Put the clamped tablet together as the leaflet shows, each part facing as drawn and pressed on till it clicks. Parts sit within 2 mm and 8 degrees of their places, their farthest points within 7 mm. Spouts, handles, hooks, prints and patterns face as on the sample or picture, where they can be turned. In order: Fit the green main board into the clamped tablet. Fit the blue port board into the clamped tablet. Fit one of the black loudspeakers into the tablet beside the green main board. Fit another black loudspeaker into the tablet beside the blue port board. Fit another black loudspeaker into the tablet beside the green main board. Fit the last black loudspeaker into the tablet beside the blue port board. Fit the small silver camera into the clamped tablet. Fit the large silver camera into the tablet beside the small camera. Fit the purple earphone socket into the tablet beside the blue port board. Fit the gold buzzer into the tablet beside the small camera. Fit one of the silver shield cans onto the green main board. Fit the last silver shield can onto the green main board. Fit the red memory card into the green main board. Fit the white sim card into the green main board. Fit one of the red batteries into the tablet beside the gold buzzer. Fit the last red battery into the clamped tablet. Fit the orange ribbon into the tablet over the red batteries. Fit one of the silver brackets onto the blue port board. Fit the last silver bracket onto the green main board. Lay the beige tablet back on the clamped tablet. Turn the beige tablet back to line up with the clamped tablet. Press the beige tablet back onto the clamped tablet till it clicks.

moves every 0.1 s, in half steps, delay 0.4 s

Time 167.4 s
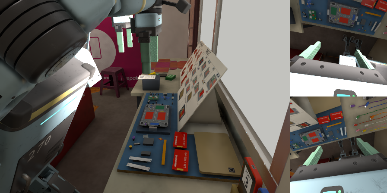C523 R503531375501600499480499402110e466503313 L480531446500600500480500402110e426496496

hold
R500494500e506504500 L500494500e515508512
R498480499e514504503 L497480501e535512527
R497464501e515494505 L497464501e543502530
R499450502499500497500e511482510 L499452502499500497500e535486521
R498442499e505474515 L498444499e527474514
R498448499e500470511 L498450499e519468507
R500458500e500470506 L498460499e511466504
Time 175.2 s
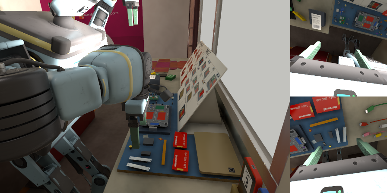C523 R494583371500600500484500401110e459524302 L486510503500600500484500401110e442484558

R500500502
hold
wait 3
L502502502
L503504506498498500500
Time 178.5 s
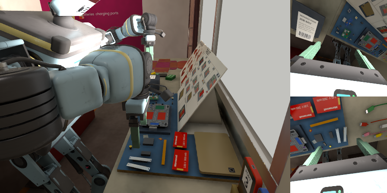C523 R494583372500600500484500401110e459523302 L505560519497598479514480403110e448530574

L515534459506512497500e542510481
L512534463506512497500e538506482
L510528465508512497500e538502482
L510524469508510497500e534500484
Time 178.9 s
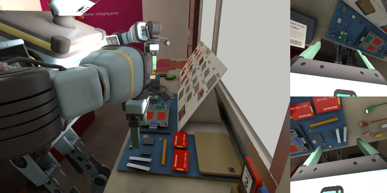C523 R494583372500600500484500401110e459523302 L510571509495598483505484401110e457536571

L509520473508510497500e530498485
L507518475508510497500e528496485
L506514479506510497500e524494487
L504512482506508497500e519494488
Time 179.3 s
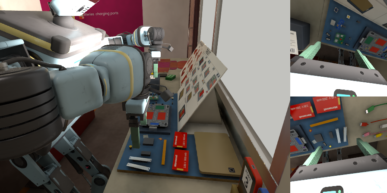C523 R494583372500600500484500401110e459523302 L512578501496599490496490401110e466538567

L504512486506506497500e520496486
L503508488504506496500e513494491
L503506492504504498500e511496493
L503502494502502498500
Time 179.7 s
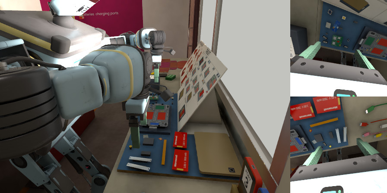C523 R494583372500600500484500401110e459523302 L514582496498600496488495401110e473537563

hold
hold
L498502500
L492510503
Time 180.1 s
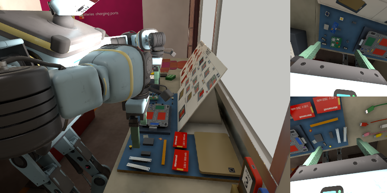C523 R494583372500600500484500401110e459523302 L514583493500600500485500401110e476536561

L485520506502500500460
L477546511502498500460
L470570513500496500460
L475580511500496500474
L483574506
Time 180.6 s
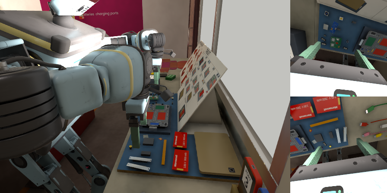C523 R494583372500600500484500401110e459523302 L514584493500600500485500401110e476536561

L492556503
L498534502502498498500
L500514500
L500504498500500500500
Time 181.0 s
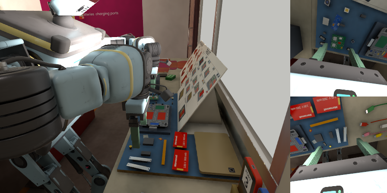C523 R494583372500600500484500401110e459523302 L508597496500600500487500401064e471540563

L500500500
hold
hold
hold
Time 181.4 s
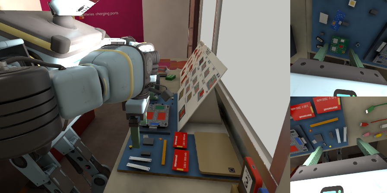C523 R494583372500600500484500401110e459523302 L507606496500600501488501401064e471543563

L500506500
L500512500
L500512500
L500508500
L500506500
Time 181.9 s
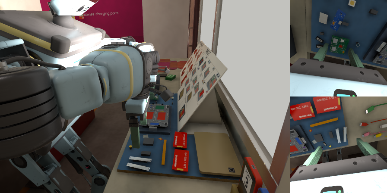C523 R494583372500600500484500401110e459523302 L507606496500600501488501401064e471543564

hold
hold
hold
hold
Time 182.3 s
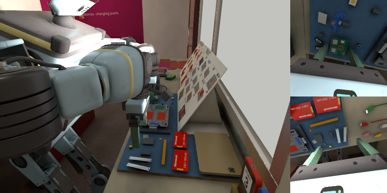C523 R494583372500600500484500401110e459523302 L507608496500600501488501401064e471543563

hold
hold
L502500502
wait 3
L500500500500500500486
hold
hold
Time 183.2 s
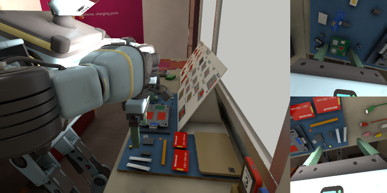C523 R494583372500600500484500401110e459523302 L507609496500600501488501401064e471543563

hold
L500496500
L498490500
L501482492
L502472480e517488492
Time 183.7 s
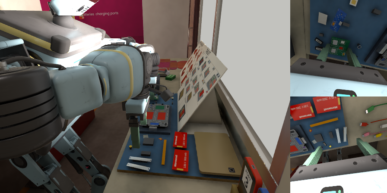C523 R494583372500600500484500401110e459523302 L507609496500600501488501401053e471543563

L507464453500502500500
L513462417500504500500
L518470391
L519480383500502500500
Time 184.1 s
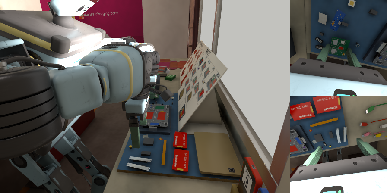C523 R494583372500600500484500401110e459523302 L507606495500600501488501401053e471543563

L519492387498504500500
L517504399498504500500e564508413
L513514423
L507520455500502500500
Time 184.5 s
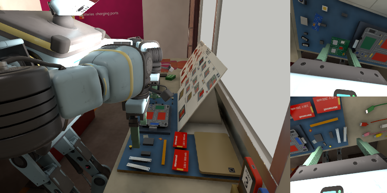C523 R494583372500600500484500401110e459523302 L510599476500600501486501401053e485543552

L502518480
hold
hold
hold
